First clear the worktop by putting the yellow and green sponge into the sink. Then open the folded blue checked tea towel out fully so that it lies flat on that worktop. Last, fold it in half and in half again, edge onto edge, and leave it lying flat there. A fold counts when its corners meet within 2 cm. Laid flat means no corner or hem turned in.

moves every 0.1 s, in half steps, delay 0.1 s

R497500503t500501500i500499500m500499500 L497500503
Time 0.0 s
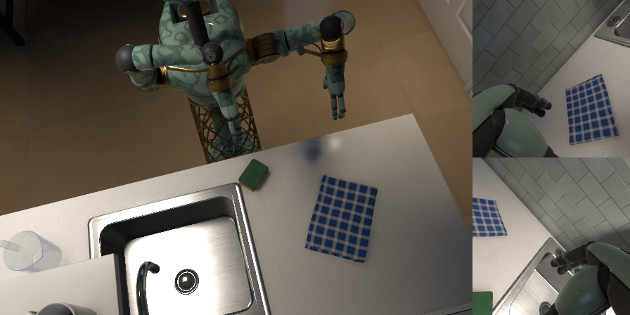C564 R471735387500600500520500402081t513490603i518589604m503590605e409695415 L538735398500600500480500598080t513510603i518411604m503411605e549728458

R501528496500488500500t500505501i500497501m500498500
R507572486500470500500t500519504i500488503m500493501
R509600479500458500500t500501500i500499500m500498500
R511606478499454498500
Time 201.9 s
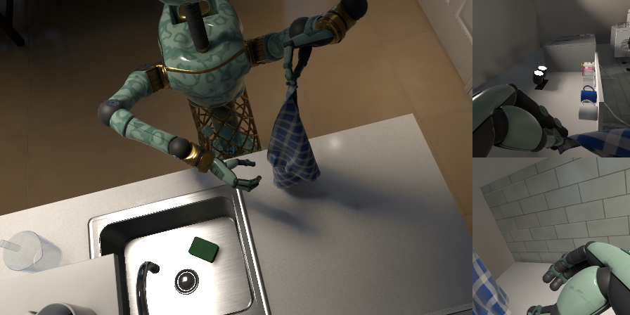C564 R483741352585547526529500404030t513518605i517560605m503561605e391718391 L508669371471547417581558505000t511462605i519459605m503461605e519702432

Re495536483
Re497540482
R497500505t500503500i500499501m500497500e498540484 Le507508494
R495502514499512502500t500507499i500498500m500498499e498508499
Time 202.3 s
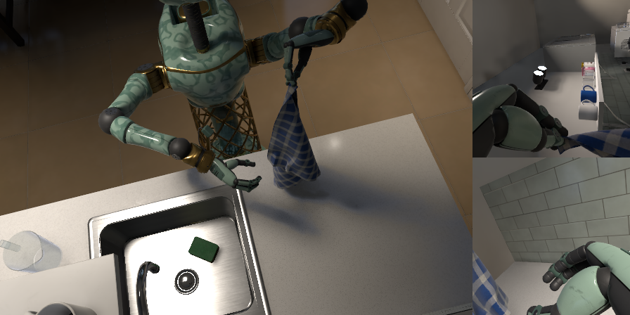C564 R483741352584547526529500404030t513518605i517560605m503561605e390724388 L508669371471547417581558505000t511462605i519459605m503461605e519702432

R497504526497528505500t500503500i500499500m500498500
R497502534495534505500t501507498i500495499m500497499e507460519
R497502534495534503500t501516495i500489497m500494498e514472513 Le507508494
R498504530497536503500t500498500i500499500m500499500
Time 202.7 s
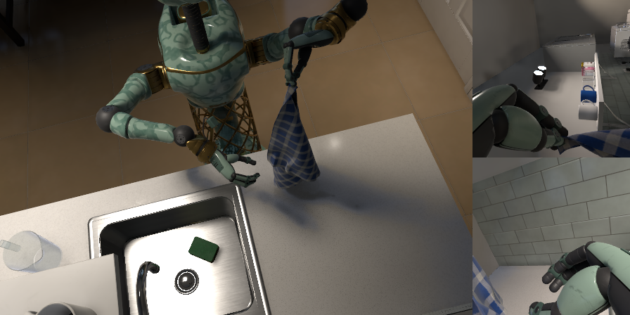C564 R483742355586550510512499401023t513523604i517558605m503558605e389720390 L508669371471547417582558505000t511462605i519459605m503461605e519702432

R498504525497536503500m500502501
R502502524495536503500
R505502526495536503500
R509504527497536503500
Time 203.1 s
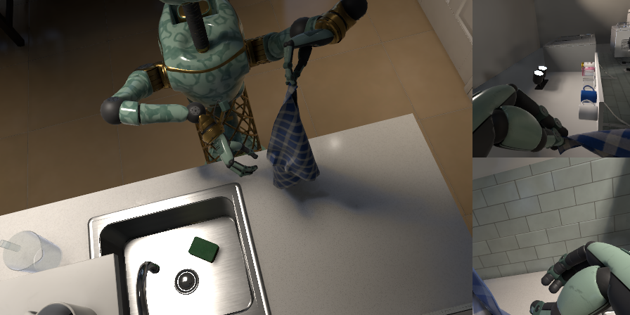C564 R483742360584552485485495401022t513523604i517557605m503557605e395715392 L508669371471547417581558505000t511462605i519459605m503461605e520702432

R512504528497536505500
R514502527495536505500
R514504527495534503500
R507504519499522502500
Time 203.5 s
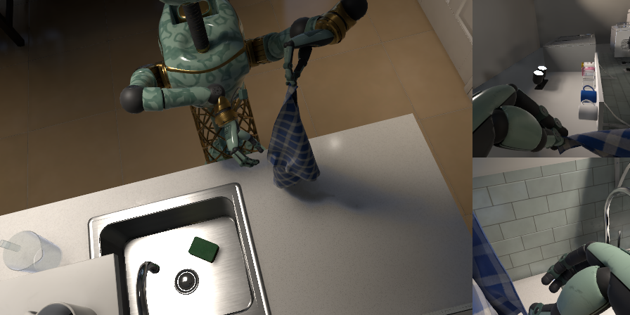C564 R486743365574554461459491409024t513521604i517557605m503558605e411709396 L508669371471547417581558505000t511462605i519459605m503461605e520702432

hold
R494500500500502500500
R494500500
hold
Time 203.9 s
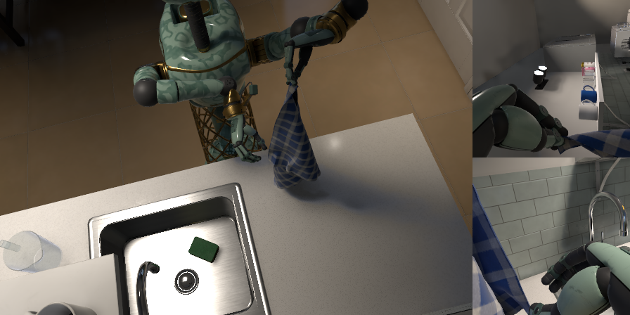C564 R487744367569554453449490414024t513521604i517557605m503558605e417708399 L509669371471547417581558505000t511462605i519459605m503461605e519702432

hold
hold
R499498504
R499498502
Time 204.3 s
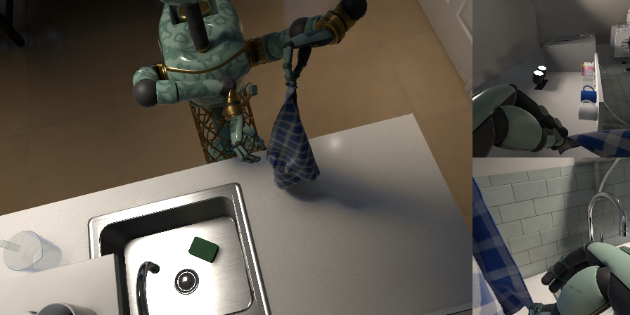C564 R487744367569554453449490414024t513521604i517557605m503558605e418708399 L508669371471547417581558505000t511462605i519459605m503461605e519702432

hold
R496498501
hold
hold
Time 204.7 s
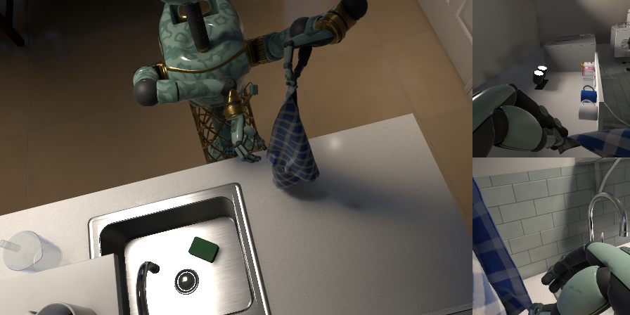C564 R488743367569554453450490414024t513521604i517557605m503558605e417708399 L508669371471547417581558505000t511462605i519459605m503461605e519702432

hold
hold
hold
R497500503
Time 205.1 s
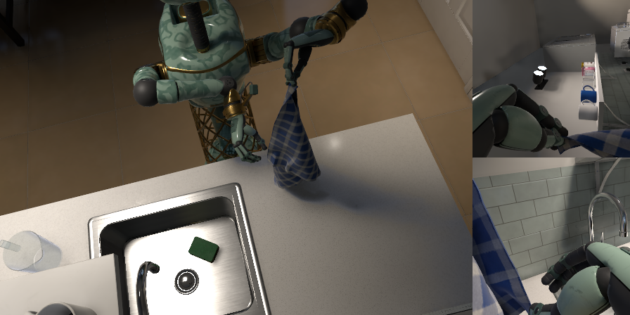C564 R488743367569554453450490414024t513521604i517557605m503558605e418708399 L508669371471547417581558505000t511462605i519459605m503461605e519702432

hold
hold
R505508497
R516516490
R519520487
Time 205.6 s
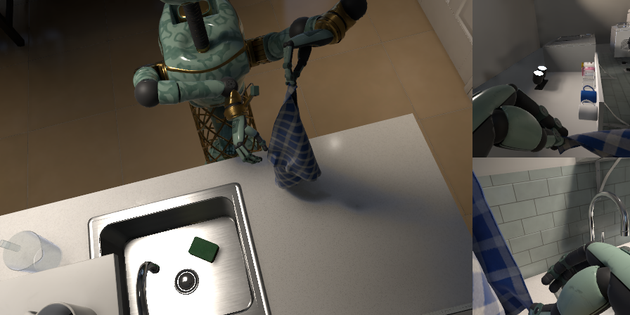C564 R489744366569554453450490414024t513521604i517557605m503558605e418709399 L508669371471547417582558505000t511462605i519459605m503461605e519702432

R517520487
R517518487
R516516490499498498500t500503500i500497500m500496500
R509510495t500504500i500496500m500495500
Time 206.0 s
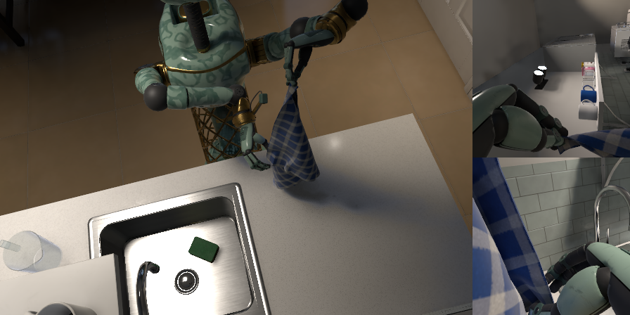C564 R494749362569554453450490414024t513521604i517557605m503558605e423712398 L509669371471547417581558505000t511462605i519459605m503461605e519702432

R501504502m500495500
R499500504t500503500i500496500m500495500
R499500504t500503500i500496500m500495500
Ri500496500m500495500
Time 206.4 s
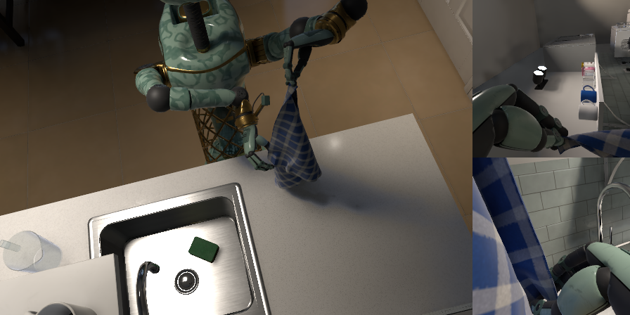C564 R495750362570554453450490414014t513525604i517552605m503551605e424713397 L508669371471547417581558505000t511462605i519459605m503461605e519702432

Rt500503500i500496500m500495500
Rt500503500i500496500m500495500
Rt500503500i500496500m500495500
Rt500503500i500495500m500496499
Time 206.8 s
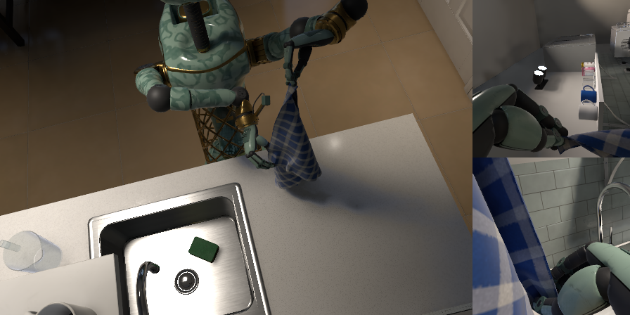C564 R496750362570554453450490414005t513529604i517548605m503545606e425713397 L508669371471547417581558505000t511462605i519459605m503461606e519702432

Rt500503500i500495500m500494499
Rt500504501i500495500m500495500
R494500502i500495499
Rt500506500i500494499
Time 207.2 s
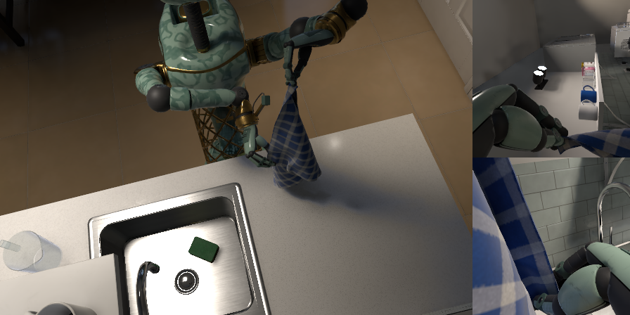C564 R495750362570554453450490414000t513530605i517543606m503540606e425713397 L508669371471547417581558505000t511462605i519459605m503461605e519702432

Rt500508499
Rt500510497m500496498
Rt501521492i499489495m501492496
Rt503531485i498482491m502489494
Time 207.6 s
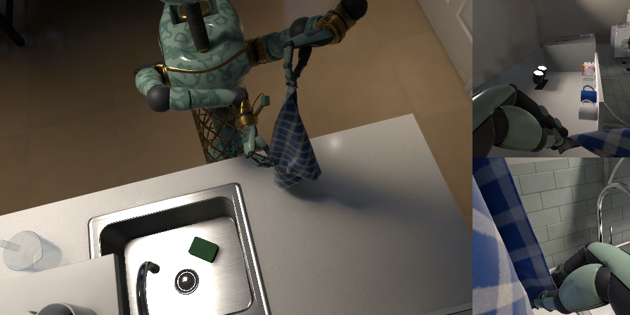C564 R495750362570554453450490414000t513532606i518542605m503540606e424713397 L508669371471547417581558505000t511462605i519459605m503461605e519702432

Rt504534482i496480489m502489493
Ri495481490
Rt504532483i496480489
hold
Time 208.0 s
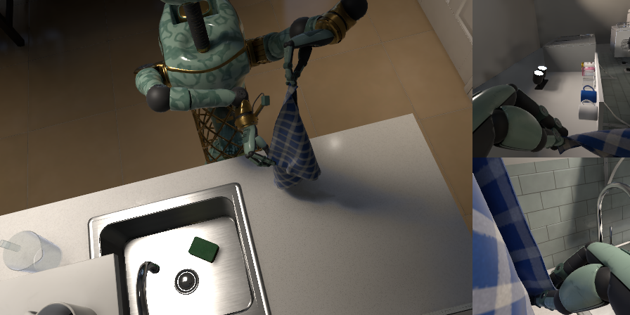C564 R495750362570554453450490414000t512534605i518541605m503537605e424713397 L508669371471547417581558505000t511462605i519459605m503461605e519702432

hold
hold
hold
hold
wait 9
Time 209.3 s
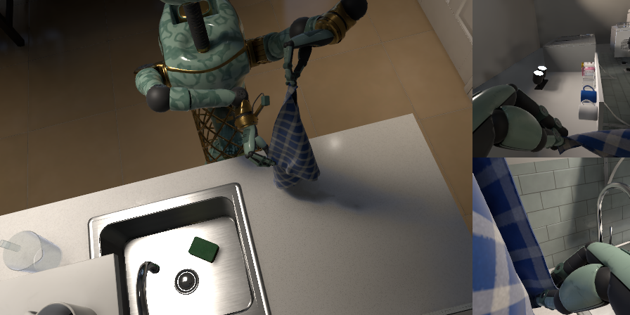C564 R495750362570554453450490414000t512534605i519541605m503538605e424713397 L508669371471547417581558505000t511462605i519459605m503461606e519702432

hold
hold
hold
hold
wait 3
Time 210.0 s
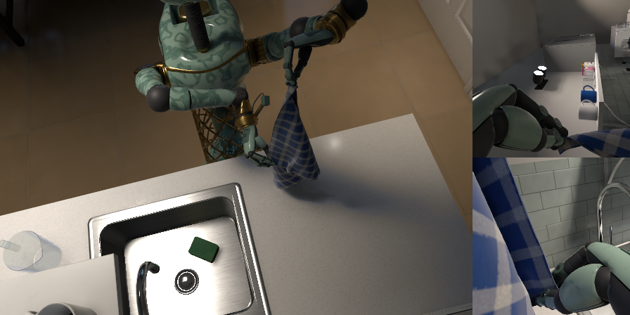C564 R495750362570554453450490414000t512535605i519541605m503539606e424713397 L508669371471547417581558505000t511462605i519459605m503461606e519702432

hold
hold
hold
hold
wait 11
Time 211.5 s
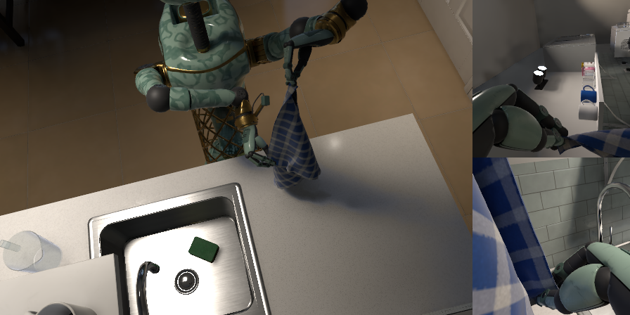C564 R495750362570554453450490414000t511536605i519541605m502540606e424713397 L508669371471547417581558505000t511462605i519459605m503461606e519702432

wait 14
R492498502499500502500
R474490495492498508500 L497504505
R455482485485498514500 L499506504
R446474483482496517500 L501508504
R446466483480496520500e459484501 L503508505
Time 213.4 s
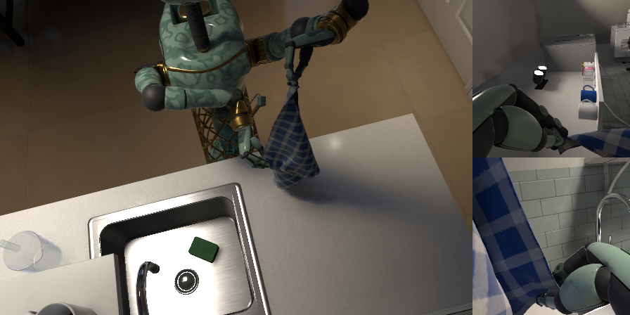C564 R490748360567555451452482414000t511536605i519541605m502540606e420711397 L509669371471547417581558505000t511462605i519459605m503461606e520702432

R451460486480496520500 L508508506
R454456491480498520500 L512510507e516514498
R455446493479496522500 L519508507503492503500e523514500
R453436494476496525500 L527506507506484507500e530520504
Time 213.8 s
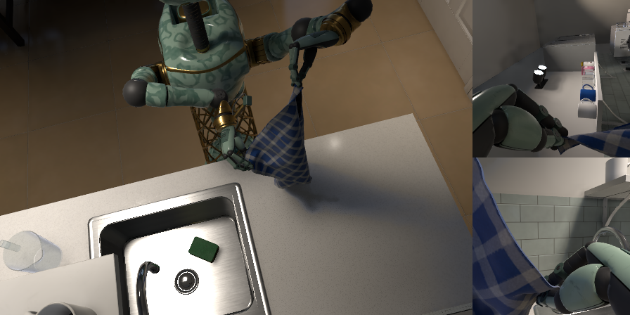C564 R479739356560557444459462417000t511536604i518540605m502540606e411706399 L512671371471547417581558505000t511462605i519459605m503461606e522703432

R451424494474496526500 L533508508508482508500e529518507
R451414494474496528500 L537510509508482508500e521510509
R455408495474494528500 L539510508508482508500e513506509
R466408497474494526500 L539510508508482508500
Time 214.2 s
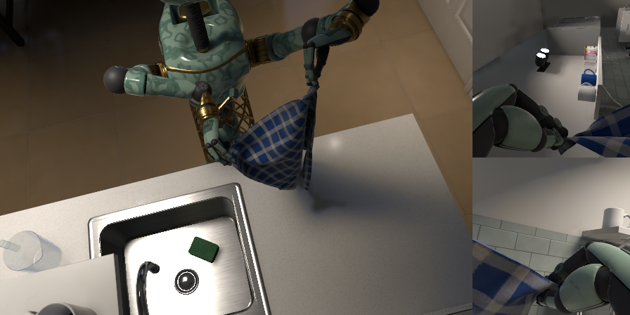C564 R469723354551557435472440425000t511536604i518540605m502540606e399700406 L520672372479551416576562518000t511462604i519459605m503461606e528706434

R479414499475496523500e482492517 L535514505508482508500
R492420502477496523500e493498504 L532518504509482510500
R503422505480496520500e503496505 L532524504511484511500
R509420510482496517500e512496505 L532528502511484510500
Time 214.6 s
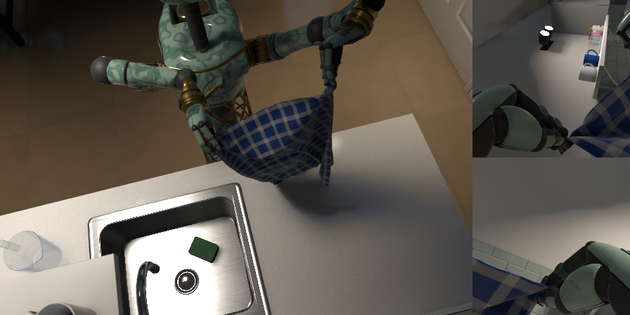C564 R464703353543553427488423437000t511536604i518540605m502540606e393698411 L529675373487555417568565533000t511462604i519459605m503461606e533709437

R512418515482496517500e519496501 L527534501511482510500
R515422517482496517500e524494504 L524538504511482511500
R515430519480496518500 L521542503511484511500
R515438519480496518500e528496503 L517544502511484510500
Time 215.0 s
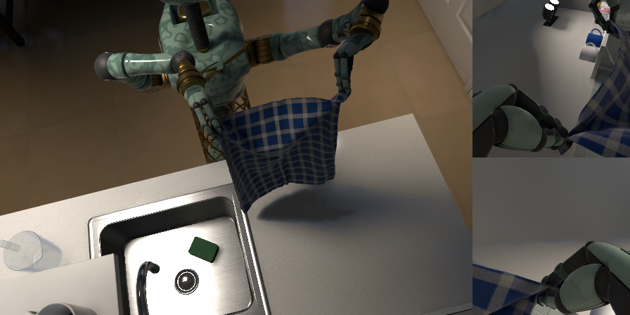C564 R468685356538549422501415447000t511537604i518540605m502540607e396697413 L537683373492561421557567547000t511462604i519459605m503461606e540716440

R515454517482496517500e525502493 L511546501511484510500
R512470513483496515500e517502493 L506550498511484511500
R509484510487490507500 L495552497515486510500
R506492509490484501500 L486552495520486511500
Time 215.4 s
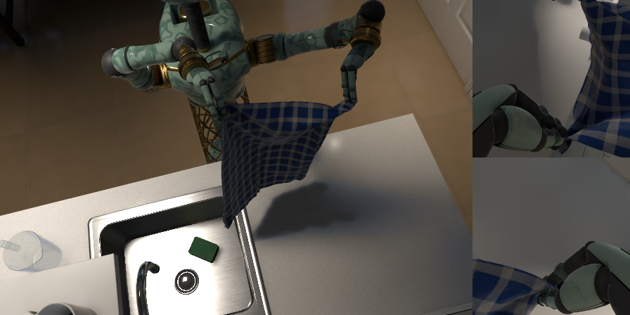C564 R472674359534543417514410459000t510537604i518539605m502541607e400696414 L541693373497567426545567559000t511462604i519459605m503461606e546724445

R505494509493482498500 L478554494522486511500
R503496510495482495500 L471558491522486511500
R505498509495482495500 L463564491522486511500
R506498509495482495500 L456566489522486513500
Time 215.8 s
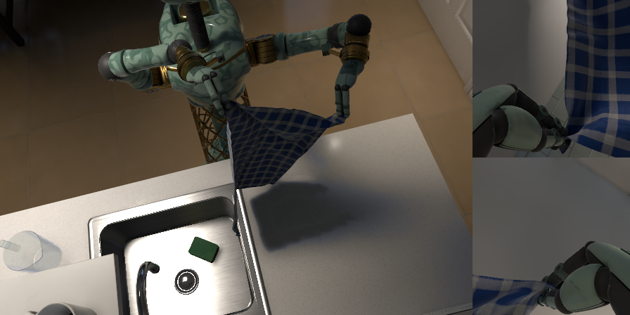C564 R474673360545538419518408466000t510537604i518539605m502541607e397697412 L537706371498577437532560573000t511462604i519459605m503461606e548729448

R506498509493480498500 L449568487520488513500
R504498507493480498500 L443572486520488513500
R502498508495482495500 L434576484522486513500
R500500506495484495500 L434572484522488511500e497506474
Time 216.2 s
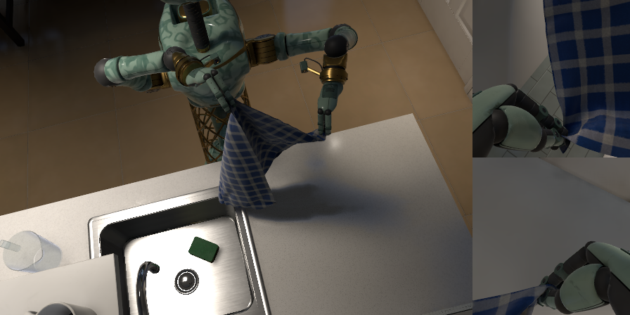C564 R476672362557533425520406474000t510537604i518539604m502541607e394699409 L527723368496586450519550584000t511462604i519459605m503461606e549731449

R499500504498490499500 L457544493512492507500
L485514500
hold
hold
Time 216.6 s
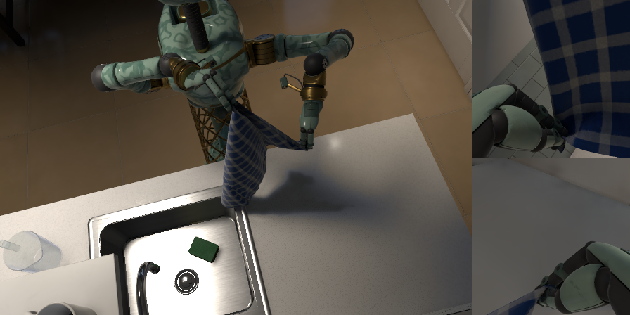C564 R477672362563531429521405477000t510537604i518539604m502541607e393700407 L518733365495591458510542590000t511462604i519459605m503461606e548731445

hold
hold
L492500500
R492500500 L492498500
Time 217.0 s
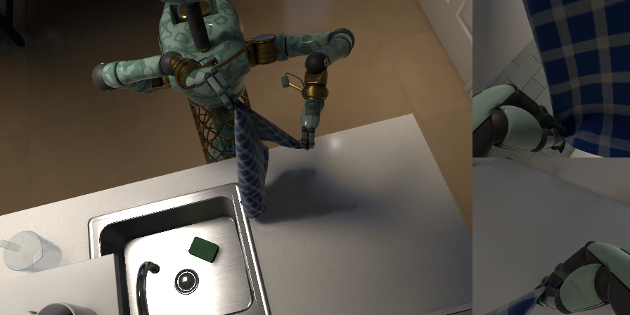C564 R478672363563531429521405477000t510537604i518539604m502541607e393700407 L518733366494591458510543590000t511462604i519459605m503461606e548731445

R494500502 L494498502
hold
hold
hold
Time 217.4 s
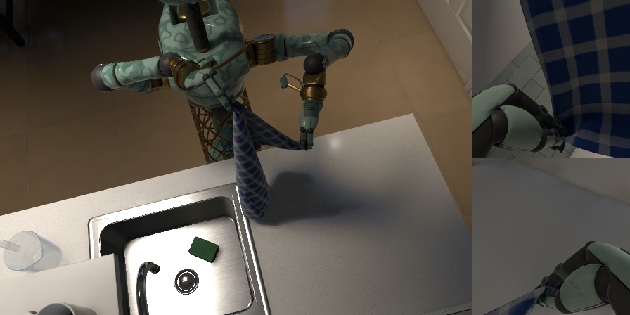C564 R477672362563531429521405477000t510537604i518539604m502541607e393700407 L517733365494591458511542590000t511462604i519459605m503461606e548731445

hold
L496500501
hold
hold
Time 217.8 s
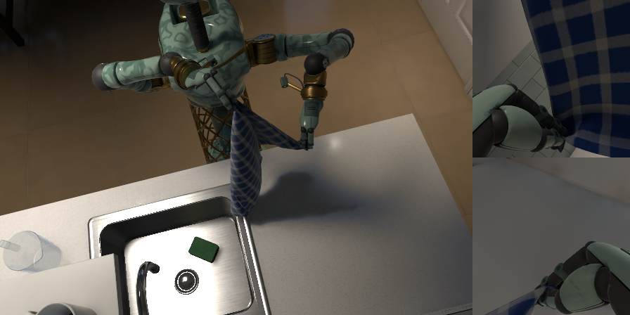C564 R477672362563531429521405477000t510537604i518539604m502541607e393700407 L518733366494591458510542590000t511462604i519459605m503461606e548731445

hold
R497500503
hold
hold
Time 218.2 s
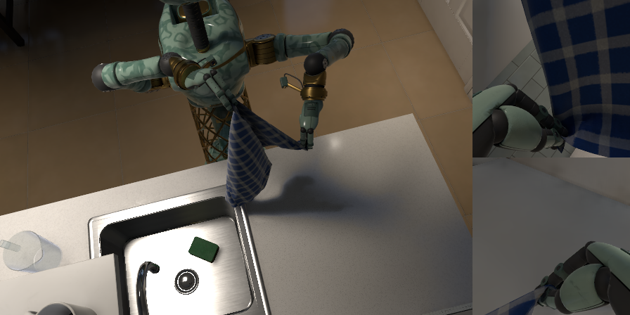C564 R477672362563531429521405477000t510537604i518539604m502541607e393700407 L518733365494591458510542590000t511462604i518460605m503461606e548731445

hold
hold
hold
hold
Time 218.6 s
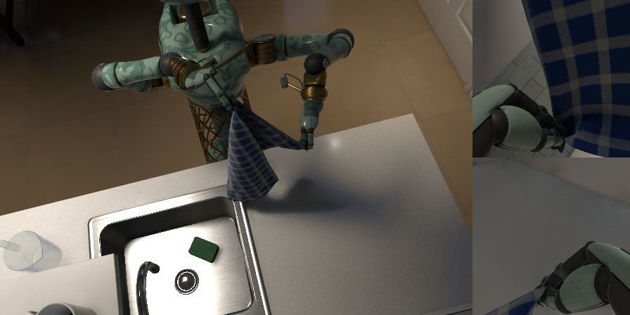C564 R477672362563531429521405477000t510537604i518539604m502541607e393701407 L518733365494591458510542590000t511462604i518460605m503460606e548731445

hold
hold
hold
hold
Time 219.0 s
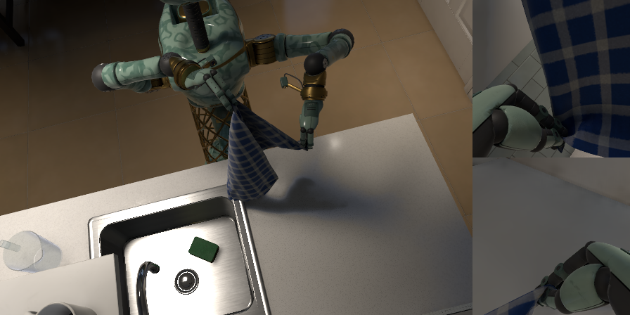C564 R477672362563531429521405477000t510537604i518539604m502541607e393700407 L518733365494591458510542590000t510462604i518460605m503460606e548731445

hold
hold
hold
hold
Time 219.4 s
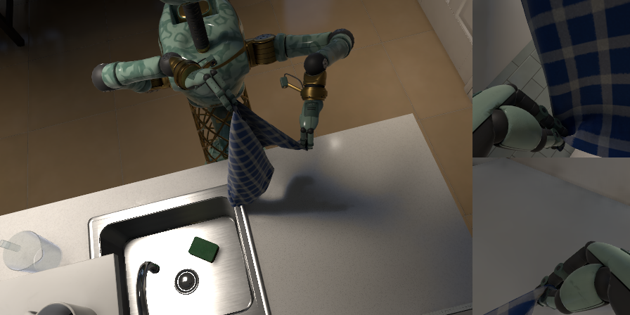C564 R477672362563531429521405477000t510537604i518539604m502541607e393700407 L518733365494591458510542590000t510462604i518460605m503460606e548731445

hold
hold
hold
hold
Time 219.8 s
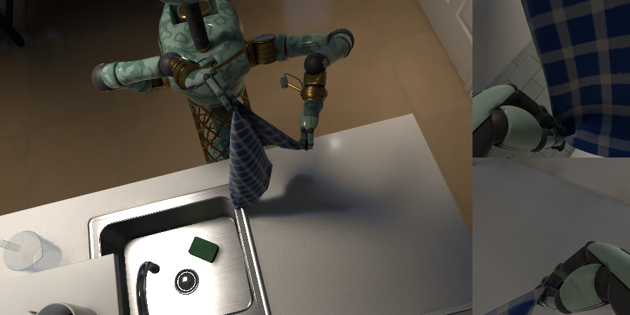C564 R477672362563531429521405477000t510537604i518539604m502541607e393700407 L518733365494591458510542590000t510462604i518460605m503460606e548731445

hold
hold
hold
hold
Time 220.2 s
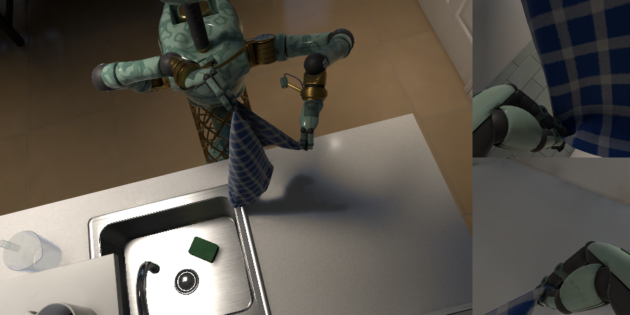C564 R477672362563531429521405477000t510537604i518539604m502541607e393700407 L518733365494591458510542590000t510462604i518460605m503460606e548731445

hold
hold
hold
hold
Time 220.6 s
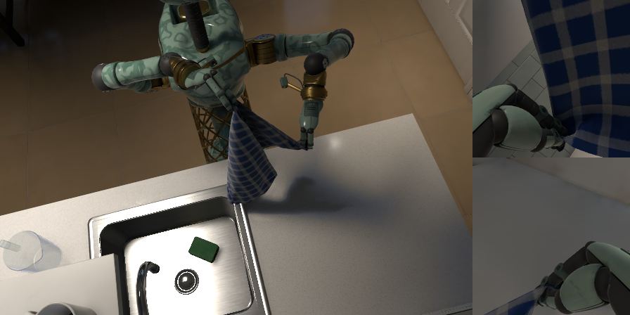C564 R477672362563531429521405477000t510537604i518539604m502541607e393700407 L518733365494591458510542590000t510462604i518460605m503460606e548731445

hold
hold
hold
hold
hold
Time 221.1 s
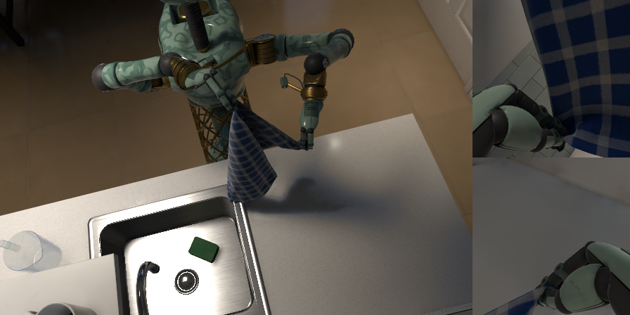C564 R477672362563531429521405477000t510537604i518539604m502541607e393700407 L518733365494591458510542590000t510462604i518460605m503460606e548731445

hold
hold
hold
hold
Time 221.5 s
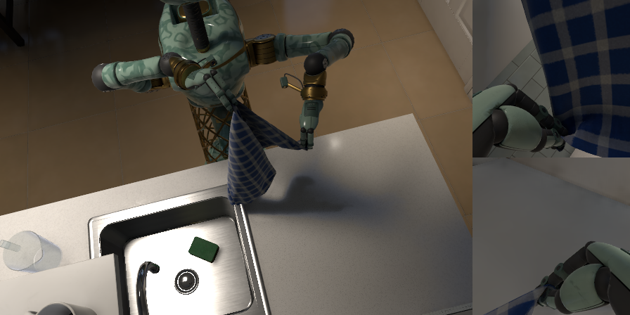C564 R477672362563531429521405477000t510537604i518539604m502541607e393700407 L518733365494591458510542590000t510462604i518460605m503460606e548731445

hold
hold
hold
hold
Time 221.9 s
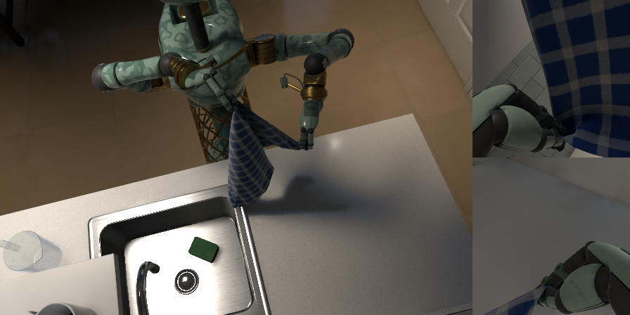C564 R477672362563531429521405477000t510537604i518539604m502541607e393700407 L518733365494591458510542590000t510462604i518460605m503460606e548731445

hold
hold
L475512498
L457526493t506471485m502512493
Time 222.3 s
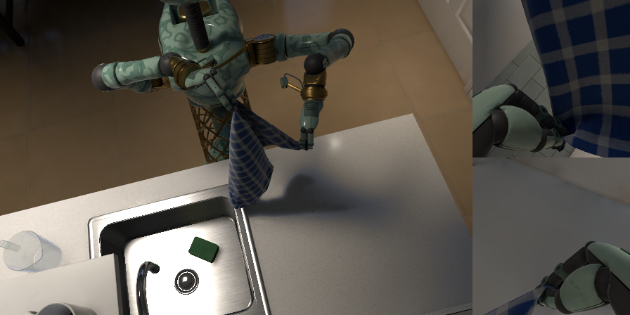C564 R477672362563531429521405477000t510537604i518539604m502541607e393700407 L517733365494591458510542590000t510462604i518460605m503460606e548731445

L459522492t505482491i498511495m501504496
L470512496t503503499i499493500m500490500
Lt503519501i500482501m500481500
L505500505t503509501i501492501m501494500
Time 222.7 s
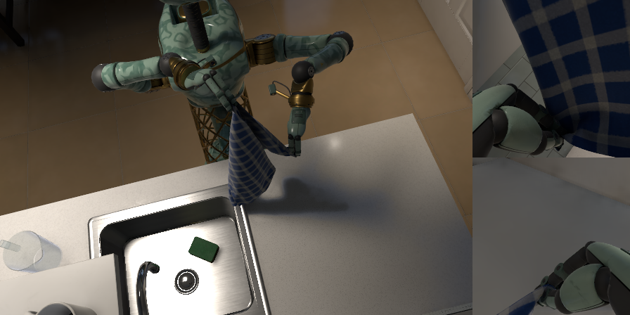C564 R477672362563531429521405477000t510537604i518539604m502541607e393701407 L510737363495591458510542590000t510463604i517456605m503455606e547730442

L541500516t502511500i501493499m501495499
R499500504499496498500 L573502526t500511499i500491499m501491499
R503498510499484496500 L586506529t500512499i500489499m500488499
R507498513497470497500 L584512527502500501500t500502500i500498500m500498500
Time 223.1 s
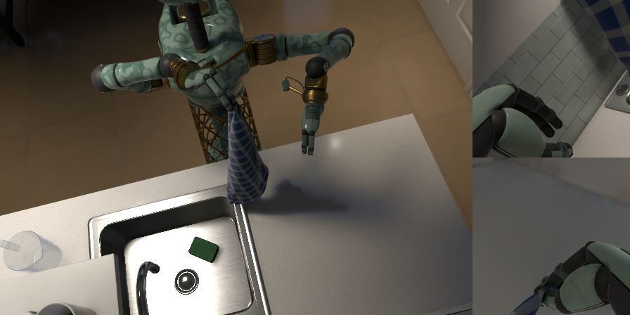C564 R478672363567530432521405478000t510537604i518539604m502541607e392701406 L524738368494590458510543590027t513480604i518441605m504440605e550735450

R507498511497464497500 L573526524510500514500t500506500i500495500m500495500
R506498509498464494500 L559540519520502528500t500505500i500495500m500495500
R509498510498462494500 L550552516527502538500
R511498511499462496500 L543560515530500544500
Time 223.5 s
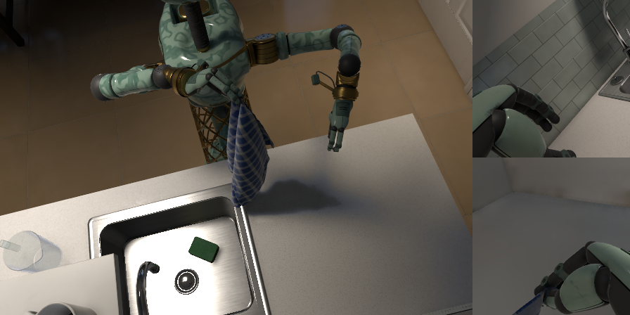C564 R481671365582527450522404485000t510536604i518539604m502541607e390705402 L537745372479592468506534594036t513485604i518436605m504436605e551739455

R512496515499464496500 L537566515531500548500
R512496515498464494500 L535570515531502548500
R512498515498462494500 L536572517531502548500
R512498513498462494500 L531566515528502544500
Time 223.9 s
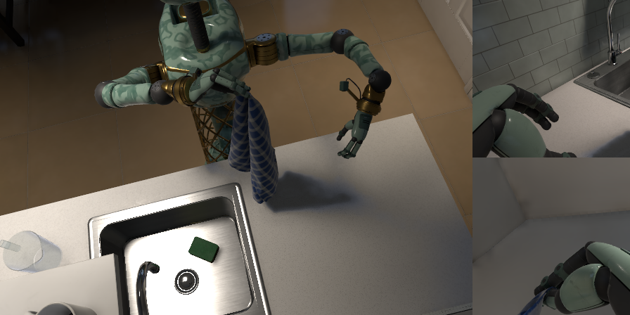C564 R485670368594524475523403492000t510537604i518539604m502541607e392707399 L545760376446583490498511599039t513487604i518434605m504434605e552742454

R511498511498464494500 L517538510517500526500
R511498511499464496500 L502510506
R510498514498462494500
R511498518498464494500
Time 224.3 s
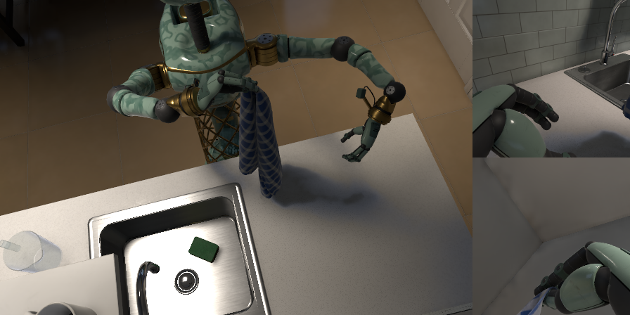C564 R489670371598521502521402499000t510537604i518539604m502541607e400709396 L548767377432574498498500600039t513487604i518434605m504434605e551743449

R510500514499472496500
R507500511499478496500
R506498507499480496500 L496500501
R504500507499484498500
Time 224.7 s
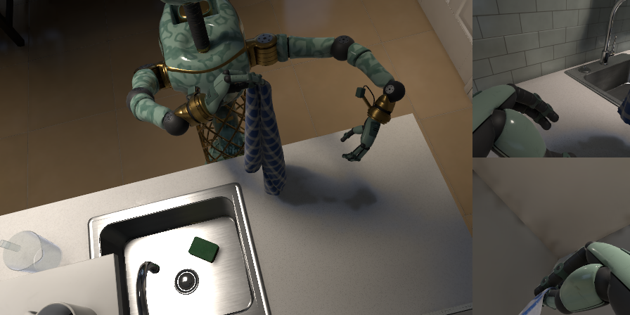C564 R491669373596518523517402504000t510537604i518539604m502541607e412711395 L548767377433574498498501600039t513487604i518434605m504434605e551743449

R499504511499490498500e565520510
R492504510e528512505
hold
hold
